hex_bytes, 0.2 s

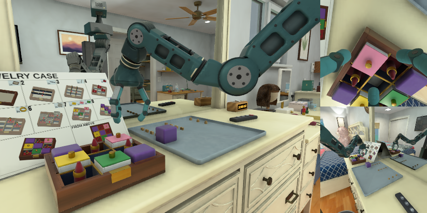R -108 115 547, -8 100 -6, 64 1 -77, 74, tips 0 -45 153, 39 23 152, -39 22 152. Base. Camera 238, 0 15 99, 100 2 0

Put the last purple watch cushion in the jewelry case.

AA17F47E5801858A337FB800800800800800800800800800800800800
